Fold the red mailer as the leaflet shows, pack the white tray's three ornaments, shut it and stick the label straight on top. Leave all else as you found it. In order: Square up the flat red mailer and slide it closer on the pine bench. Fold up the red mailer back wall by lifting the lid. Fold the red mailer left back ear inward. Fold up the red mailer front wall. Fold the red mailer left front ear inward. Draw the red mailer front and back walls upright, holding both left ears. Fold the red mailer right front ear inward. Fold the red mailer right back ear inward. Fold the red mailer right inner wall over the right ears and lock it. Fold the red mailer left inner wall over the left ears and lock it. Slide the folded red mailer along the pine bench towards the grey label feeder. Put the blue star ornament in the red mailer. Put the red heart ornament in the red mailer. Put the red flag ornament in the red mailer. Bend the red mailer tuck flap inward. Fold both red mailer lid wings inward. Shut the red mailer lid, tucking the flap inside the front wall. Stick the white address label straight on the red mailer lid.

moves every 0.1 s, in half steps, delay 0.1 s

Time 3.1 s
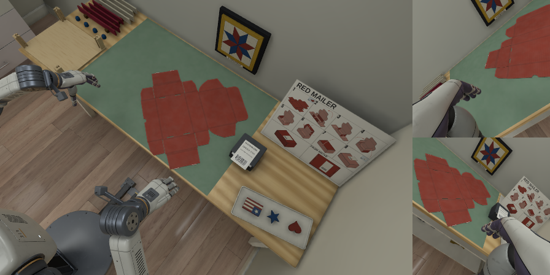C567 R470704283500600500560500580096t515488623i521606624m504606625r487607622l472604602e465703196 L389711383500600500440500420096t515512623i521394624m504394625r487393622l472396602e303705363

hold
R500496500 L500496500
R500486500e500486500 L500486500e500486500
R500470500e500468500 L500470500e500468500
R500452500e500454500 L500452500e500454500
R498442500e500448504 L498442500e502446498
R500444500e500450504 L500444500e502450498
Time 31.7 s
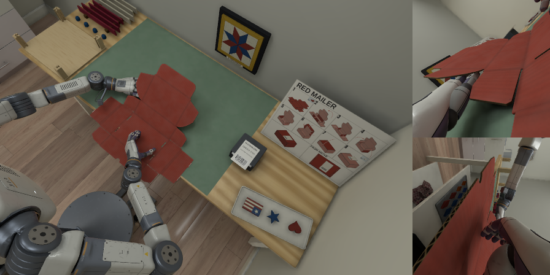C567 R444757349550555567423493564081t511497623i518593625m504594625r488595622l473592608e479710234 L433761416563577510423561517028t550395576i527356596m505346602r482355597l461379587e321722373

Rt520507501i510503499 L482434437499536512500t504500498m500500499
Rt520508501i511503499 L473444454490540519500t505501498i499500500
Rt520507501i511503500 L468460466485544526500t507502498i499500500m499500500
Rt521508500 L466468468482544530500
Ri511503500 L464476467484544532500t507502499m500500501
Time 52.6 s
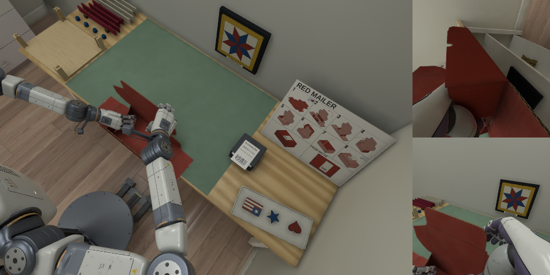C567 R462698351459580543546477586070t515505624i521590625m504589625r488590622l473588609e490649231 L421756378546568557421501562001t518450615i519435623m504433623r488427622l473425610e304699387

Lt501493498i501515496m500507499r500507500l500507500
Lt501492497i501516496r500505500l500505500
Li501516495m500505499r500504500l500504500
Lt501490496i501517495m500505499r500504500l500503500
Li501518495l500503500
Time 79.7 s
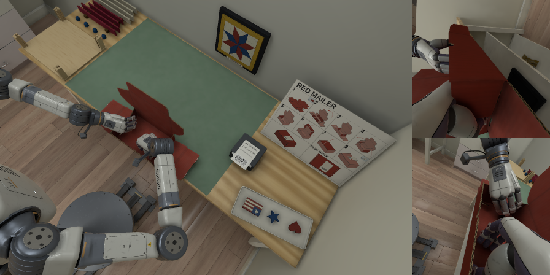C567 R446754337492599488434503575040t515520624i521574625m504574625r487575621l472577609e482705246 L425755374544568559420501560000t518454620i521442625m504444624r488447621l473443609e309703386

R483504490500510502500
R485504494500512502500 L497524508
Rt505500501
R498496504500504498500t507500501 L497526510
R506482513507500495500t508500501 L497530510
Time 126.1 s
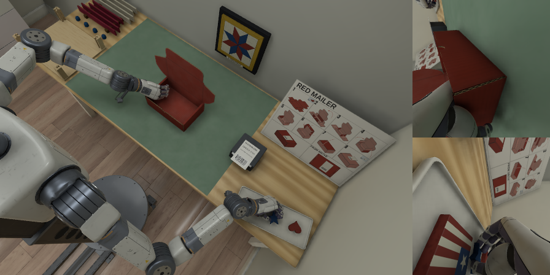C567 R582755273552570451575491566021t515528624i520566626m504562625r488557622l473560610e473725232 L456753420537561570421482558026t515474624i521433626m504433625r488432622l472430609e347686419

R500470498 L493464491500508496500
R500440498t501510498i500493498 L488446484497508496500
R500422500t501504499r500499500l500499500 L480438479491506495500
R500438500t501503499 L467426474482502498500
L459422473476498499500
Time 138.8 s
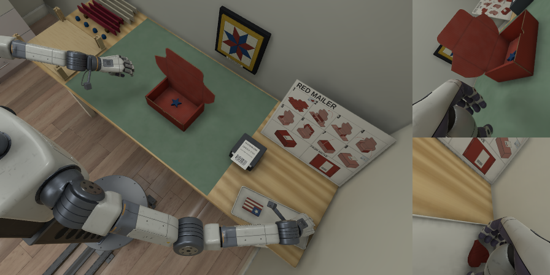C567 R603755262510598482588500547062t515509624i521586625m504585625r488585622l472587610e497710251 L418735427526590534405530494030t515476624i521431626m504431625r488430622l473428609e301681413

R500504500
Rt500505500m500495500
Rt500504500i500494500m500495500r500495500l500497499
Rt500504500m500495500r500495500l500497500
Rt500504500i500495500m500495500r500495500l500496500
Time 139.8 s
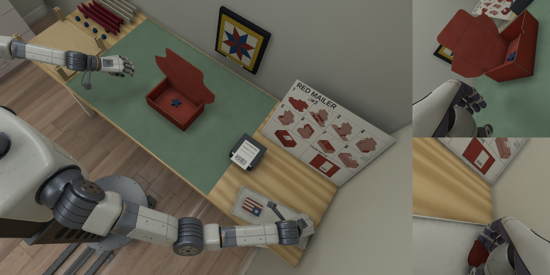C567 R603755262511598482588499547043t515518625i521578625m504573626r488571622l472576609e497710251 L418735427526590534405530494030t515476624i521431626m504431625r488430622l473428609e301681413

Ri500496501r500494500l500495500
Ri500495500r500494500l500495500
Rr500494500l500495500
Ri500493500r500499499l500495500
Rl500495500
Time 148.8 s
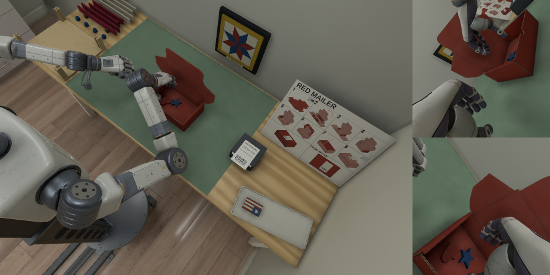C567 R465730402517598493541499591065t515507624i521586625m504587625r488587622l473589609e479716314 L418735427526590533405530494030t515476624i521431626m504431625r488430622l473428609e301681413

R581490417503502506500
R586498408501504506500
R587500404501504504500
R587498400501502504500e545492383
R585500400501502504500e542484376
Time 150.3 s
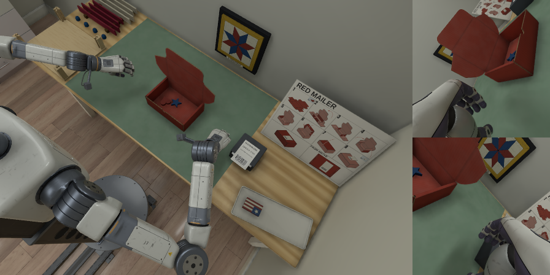C567 R522727334506600497545500589065t515507624i521586625m504587625r488587622l473589609e498695233 L418735427526590533405530494030t515476624i521431626m504431625r488430622l473428609e301681413

R547504429e468492448
R551510418501502504500e451544456
R561512399501504504500
R569514386501504504500
R571516384
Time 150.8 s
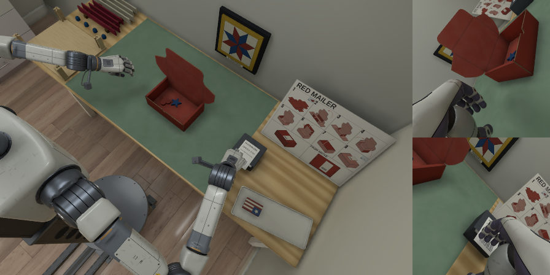C567 R534728314504600499547499589065t515507624i521586625m504587625r488587622l473589609e489693219 L418735427526590533405530494030t515476624i521431626m504431625r488430622l473428609e301681413

R572520390500502504500
R575526399500502504500
R571530416
R564536435500502502500
R554554452
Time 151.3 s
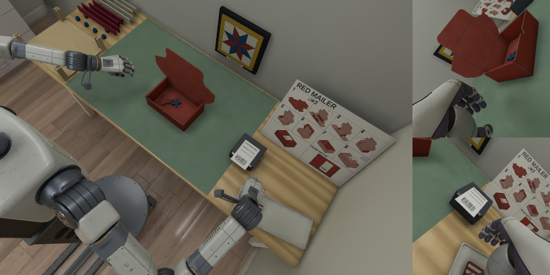C567 R551734289501600500548500588065t515507624i521586625m504587625r488587622l473589609e481701215 L418735427526590534405530494030t515476624i521431626m504431625r488430622l473428609e301681413

R547572464
R529560477500500500500
R513530490
R502506498
hold
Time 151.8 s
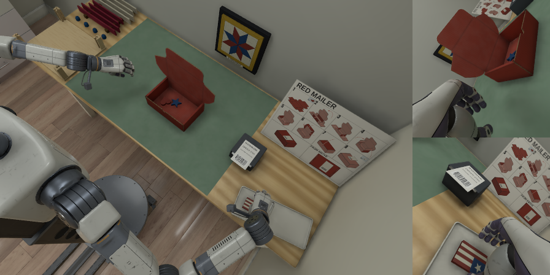C567 R561746281500600500549500587065t515507624i521586625m504587625r488587622l473589609e482703217 L418735427526591534405530494030t515476624i521431626m504431625r488430622l473428609e301681413

hold
R500528502
R502552502
R500560502e495516507
R502542502e498508504
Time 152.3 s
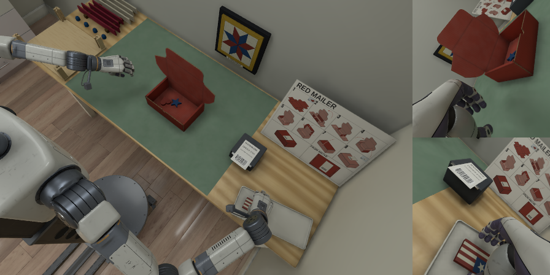C567 R560750282500600500549500587065t515507624i521586625m504587625r488587622l473589609e481704218 L418735427526590534405530494030t515476624i521431626m504431625r488430622l473428609e301681413

R500522502
hold
hold
Rt500505500i500495500m500495501r500495500l500497500
hold
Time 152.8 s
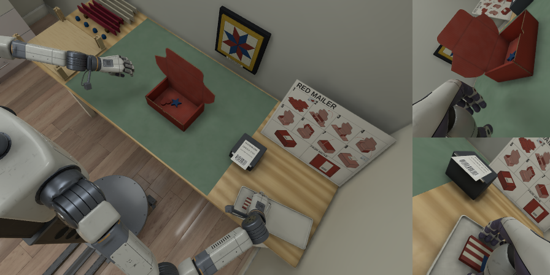C567 R561755282500600500549500587065t515507624i521586625m504587625r488587622l473589609e481705218 L418735427526590534405530494030t515476624i521431626m504431625r488430622l473428609e301681413

Rt500505500r500495500l500497500
Rt500505500i500495500m500495500r500495500l500496500
Rt500504500i500495500m500495500r500495500l500496500
Rt500504500i500495500m500495500r500495500l500496500
Rt500504500i500495500m500495500r500495500l500497500
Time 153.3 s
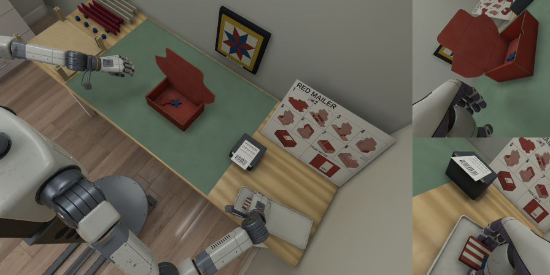C567 R561755282500600500549500587051t515513624i521578625m504580625r488579622l473582610e481706218 L418735427526590534405530494030t515476624i521431626m504431625r488430622l473428609e301681413

Rt500504500i500495500m500495500r500495500l500496500
Rt500499500i500495500m500495500r500495500
Ri500500499m499495500r500500499l499497500
Ri500501500m499495500r500501500l499497500
Rt500501500m500498500l500496500
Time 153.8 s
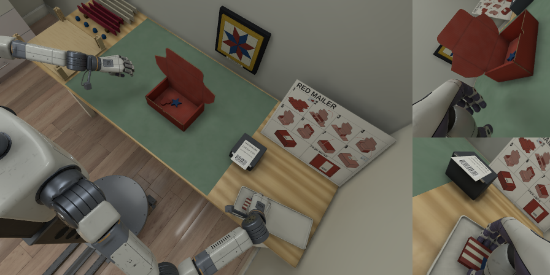C567 R561755282500600500549500587047t515512624i521575625m504574625r488574622l473577609e481705218 L418735427526590534405530494030t515476624i521431626m504431625r488430622l473428609e301681413

Rt500506500i500497500m500499500r500499500l500494500
Rt501511499i500494499m500499499
R500502498t501514498i500492499m500497499
R500488500i500494499r500499500
R500470500i500493499m500495499l500498500
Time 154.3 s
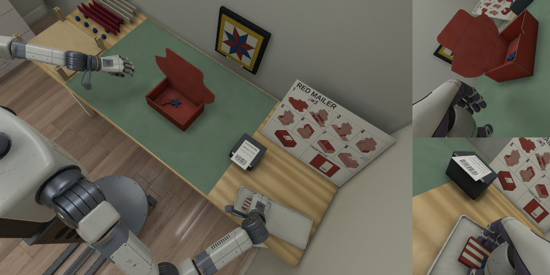C567 R561755282500600500549500587044t515515624i521574625m504574625r488574622l472571609e481705218 L418735427526590534405530494030t515476624i521431626m504431625r488430622l473428609e301681413

R500440500t500512499r500498500
R500422500
R500438500
hold
R500496500
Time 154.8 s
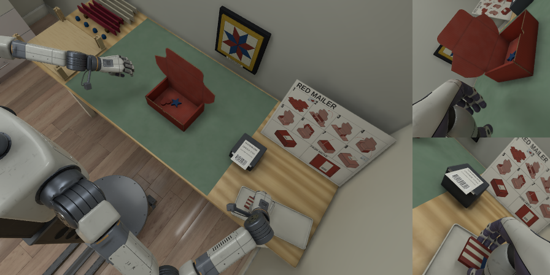C567 R560743282500600500549500587044t515515625i521574625m504574625r488574622l472570609e482701216 L418735427526590534405530494030t515476624i521431626m504431625r488430622l473428609e301681413

hold
hold
R484464512 L508454503490490499500t501496499i500504499m500501499r500502500l500502500
R469434524500498500500 L515408506480480496500t501492499i500506499m500502500
R455430535500496500500 L528374505474472495500t500497500i500503500m500501500
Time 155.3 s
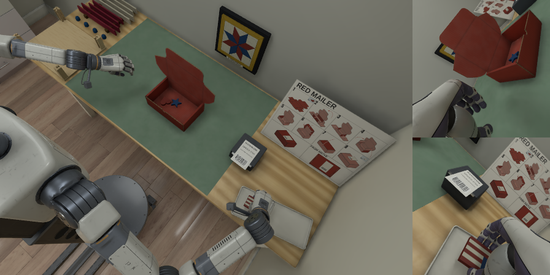C567 R559739283500600500549500587044t515515625i521574625m504574625r488574622l472569609e482701216 L419731428526591531405530489027t515474624i521433625m504431625r488431622l473429609e301680413

R448454542500494500500 L534376500472470495500t500495499i500502499m500501500
R440472563500492500500 L546380500474470495500t500503501i500497500e555462525
R431480584500490500500 L555384499474470495500e569462527
R425484599500488500500 L563390496474470495500t500504501e579456528
R427488604500488502500t499512498m501495499e534468514 L570400489474470495500
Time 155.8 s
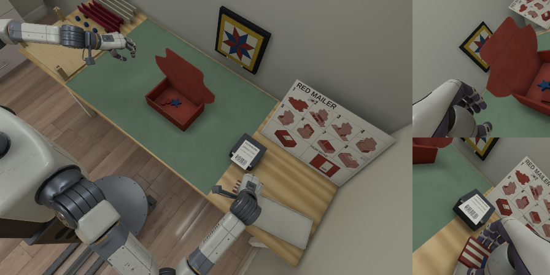C567 R545729297501600500543500590044t515515625i521574625m504574625r488574622l472569609e483698215 L428702427524596517413529461024t515472624i521433625m504432625r488432622l473430609e311671418

R430488608500488502500e546450522 L581404482476472495500
R434488609502488500500e553430529 L587412479478474495500
R441494598502488500500e552430533 L583434480482480496500
R449496584502490500500e546442536 L573452483484482496500
R454498575502490502500e533496546 L566466488486484496500
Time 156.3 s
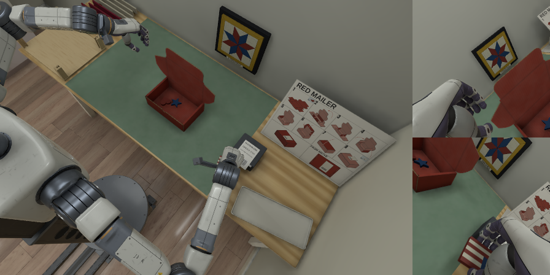C567 R530727321500600499534501594044t515514624i521574625m504574625r488574622l472569609e493686221 L447683422525597505424522439026t515474625i521433625m504432625r488432622l473430609e334661422

R447498584502490500500e522564569 L572478491486484496500
R441498599502486500500 L581490496484482496500
R436498611502484500500 L596508508484480496500
R433498615500484500500 L598520518484480496500
R434498613500484500500 L568520517488486497500
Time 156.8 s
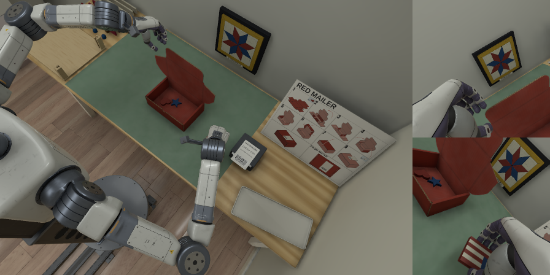C567 R516727343500600500525500597044t515514624i521574625m504574625r488574622l472569609e499697238 L466680421527596496435516426026t515474625i521433625m504432625r488432622l473430609e354659420

R436498611500482500500 L531510508
R436500611502482500500
R432500608502480498500
R428502608502478500500
R427504602500478500500
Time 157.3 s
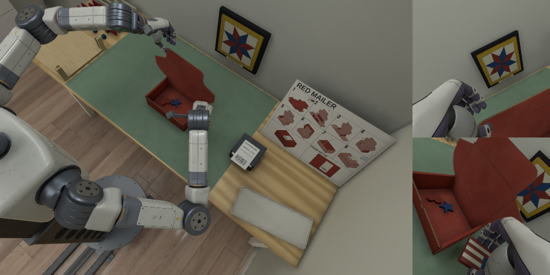C567 R501727369500600500510500600044t515514624i521574625m504574625r488574622l472569609e500709267 L472681423529596494438514423026t515474625i521433625m504432625r488432622l473430609e363660418

R429512588500480500500
R433520570500480500500
R445528552502482500500
R459538535502486500500
R475566523502490500500
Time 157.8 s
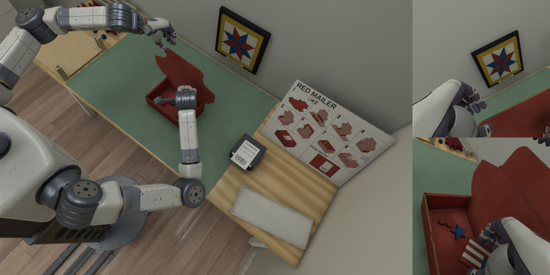C567 R485731387500600500493500600044t515514624i521574625m504574625r488574622l472569609e496713287 L472682423529596494438514423026t515474625i521433625m504432625r488432622l473430609e363660418

R484590514500492500500 L500500500
R493600507
R496592501
R500568498
R500546498t500509499i499495499m500497499
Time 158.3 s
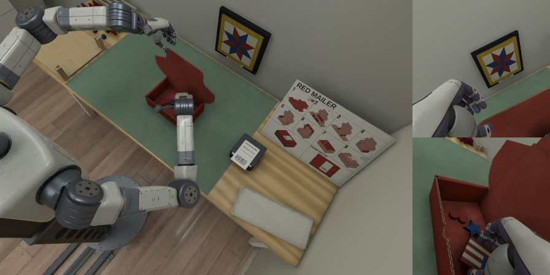C567 R483751390500600500489500599044t515514624i521574625m504574625r488574622l472569609e490719287 L472682423529596494438514423026t515474625i521433625m504432625r488432622l473430609e363660418

R500522500t500503500i500498500m500499500r500499500
Rt500499500i500501500m500501500r500501500l500501500
Rt500497500i500504500m500503500r500504500l500504500
Rt500495500i500505500m500505500r500506500l500506500
Rt500489500i500514500m500514500r500514500l500520499
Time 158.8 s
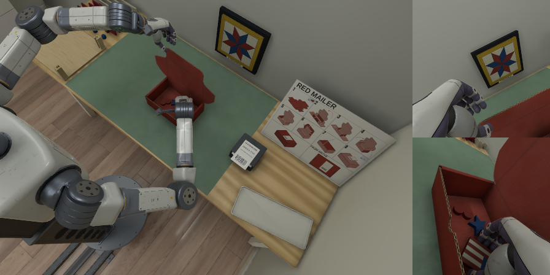C567 R482755390500600500489500599049t515512624i521576625m504576626r487576622l473572610e489721286 L472682423529596494438514423026t515474625i521433625m504432625r488432622l473430609e363660418

Rt500493500i500511500m500512500
Rt500497500
hold
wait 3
R502508500 L508526499t500494500i500504500m500504500r500505500l500505500
R502514498 L514552498502500502500
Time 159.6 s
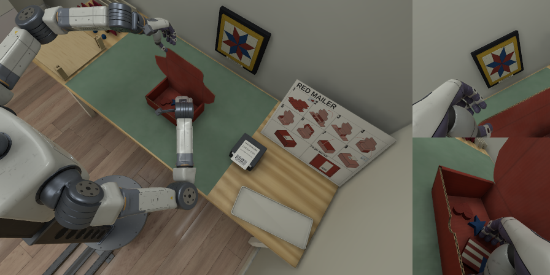C567 R482755390500600500489500599068t515505624i521588625m504588625r487589622l473590609e489721286 L472682423529596494438514423026t515474625i521433625m504432625r488432622l473430609e363660418

R500520498 L519564496i500504500m500504500r500505500l500505500
R500522496 L516550498t500495500i500504500m500504500r500505500l500505500
R500524496 L510536499t500495500i500504500m500504500r500505500l500505500
Rt501501500 L506524499500500498500i500504500m500504500r500505500l500505500
L502514496505500495500t500495500i500504500m500504500r500505500l500505500
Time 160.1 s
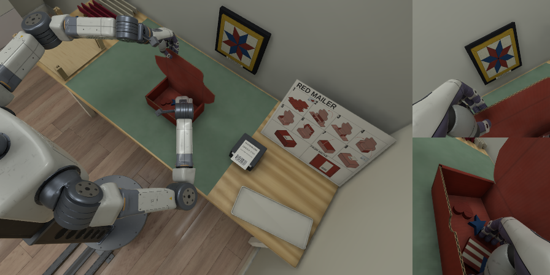C567 R483756390500600501489499599068t514505624i521588625m504588625r487589622l473590609e489722285 L475692422528596495438514423012t515466625i521439625m504439625r488440622l473438609e365666418

L497508494509500493500t500495500i500504500m500504500r500505500l500505500
L493504491511500493500t500495500i500504500m500504500r500505500l500505500
Rm499500501 L490504487513500492500t500495500i500505500m500504500r500505500l500505500
L484508480522500483500t500499499i500505500m500504500r500501499
L477512471531500474500t500499499m500504500r500500499l500501500e461526509
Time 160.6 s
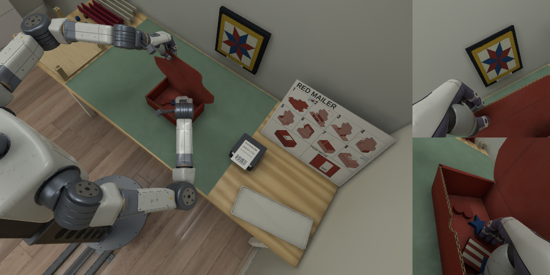C567 R483756390500600501489499599068t515505624i521588625m504588625r487589622l473590609e489722285 L474694420533594501439522424001t515461625i521444625m504444625r488446622l472445610e362668418

L474518467538500468500t500496499i500501500m499500500r500502499l500501499
Rt502502501 L474522467543500465500t501485496i500506498m500501499r500501499l500502499
L477528471545500465500t502475490i499511495m500504497r500502499l501502499
L481534473545500465500t502470486i499516492m501507496r501504498e475570493
Rm500500501 L484540480543500465500t502472486i499517492e479568489
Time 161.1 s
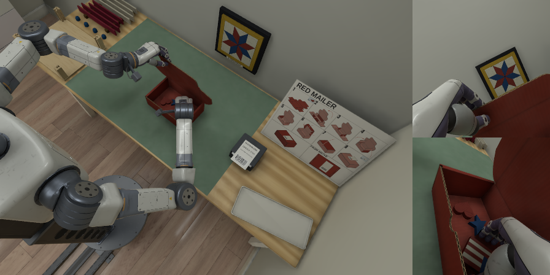C567 R482756390500600501489499599067t514506624i521588625m504588625r487589622l473590609e489722285 L469695413555578528449559437000t516458625i521445626m504445625r487446622l471446609e354678420

L488546484543500465500t501474487m501508496l503503499e484574484
L493554489545500465500t501475488i497518492m500508496e491578479
Rt503501500 L497560492545500465500i495519491e497576475
L502568498545500465500t501474487i495517493m500508496r500504498l501501500e505570472
Rt503500500 L505574505542500467500e514566469
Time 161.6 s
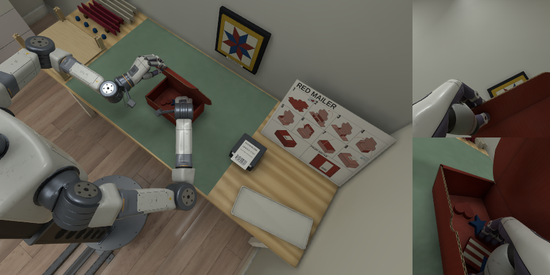C567 R482756390501600501489499599067t514506625i521588625m504589625r487589622l473590609e489722285 L465700409574544551471589465000t517456624i523443626m504444625r488445622l471446609e350693416

L511572511542500467500e526558469
Rm500499500 L512566514540500469500t502480491i499512495m500507497r501504498e534550468
Rt503500500 L511550511527500479500t501492497i500504499m500503499r501502500l501500500e529534475
L509534509509500491500t501500500i501499500m500501500r501500500l500499500
Rt504500501 Lt501503500i501498500m500499500r500499500l500497500
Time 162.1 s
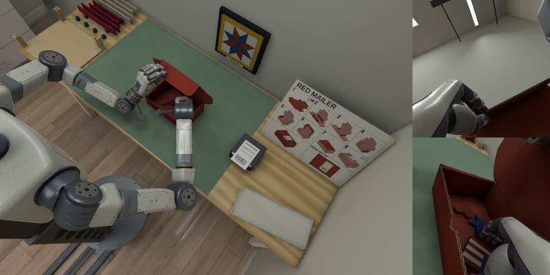C567 R483756390501600501489499599067t514506624i521588625m504589625r487589622l473590609e489722285 L466709410581503559497600498000t515457624i520443626m504441626r487441622l470446610e355705410

Rm500499501 Lt501505500i500497499m500498499r500497499l501495500
Lt500518499i500489498m500489498r500486500l502482500
Rm500499501 Lt499517500i500485499m500487499r500489498l501487500
Lt499513500i500487498m501489498r501490498
Lm501494498r501497497l501497499
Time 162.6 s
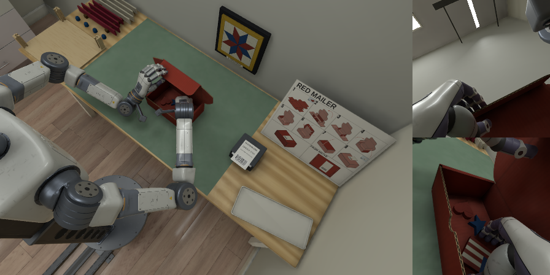C567 R483756390500600501489500599067t515505625i521588625m504588625r487589622l473590609e489722286 L466711410581503559498600498027t516471624i521430625m504429626r487428623l471432610e355706410

Rt501502500i500498500m500499500 Li499500499m501498498r501500498l501498499
Rt501506500i500496500m500498500 Li500505501m500502500r500502499l502499499
Rt500507500 Li500506501m499505501l503500500
Li500507501r500503500l503501500
Rt501505500i500499500m500498500 Li500507500m500504501r500504500
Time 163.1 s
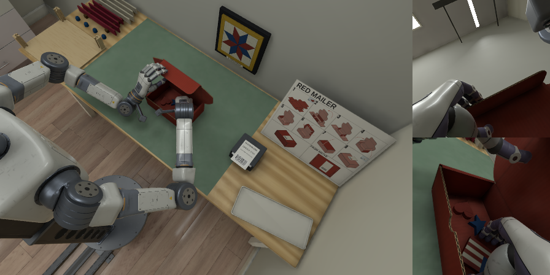C567 R483756390500600501489500599066t515505625i521586625m504588625r487589622l473590609e489722286 L466711410581503559498600498036t515476624i521426625m504425625r488425620l472427609e355705410

Rt501503500i500501500m500499500 Li500507500m500504500r500505501l500501500
hold
Rt501502500 Li500506499m500503500r500504501
hold
Rt501501500i500502500 L501506504
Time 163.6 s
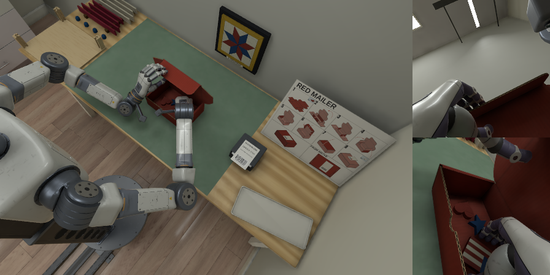C567 R483756390500600501489499599066t514506624i521585625m504588625r487589622l473590609e489722285 L466711410581503559498600498032t515476624i521430626m504429625r488429622l473428609e355705410

L487496492498500504500
L470482478493500507500
L456460466486500512500m500500499
L452446466482500516500t500497501i500502500m500504500r500503500l500503500e453472522
L454452480472500517500t500495499i500504499m500502499r500506500l500507500e453468522
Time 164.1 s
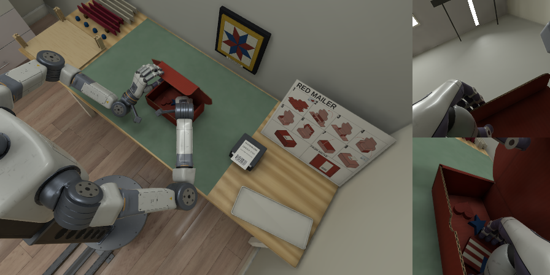C567 R483756390500600501489499599066t514505624i521585625m504588625r487589622l473590609e489722285 L461708406581508559494600494030t515476624i521432625m504430625r488431622l473428609e350704411

R500520498 L461470505460502515500t501485496i500507498m500505499r500501500l500503500e451470518
R500500498t501500500i500503500m500500501 L460484529444506513500t502478493i499511497m500507498e438472514
R500476498t501508500i500493500m500494500r500495500l500494501 L455490541432508512500t499503501i500497501m500499501r500498500e423462517
R502440498t500513500i500487500m500488500r500488500l500486501 L448492546428510511500t499504502i500497501m500499501e413452515
R502408498502502502500t500513500i500488500m500488500 L445492550428510511500t498514504i500492502m500497501e406442512
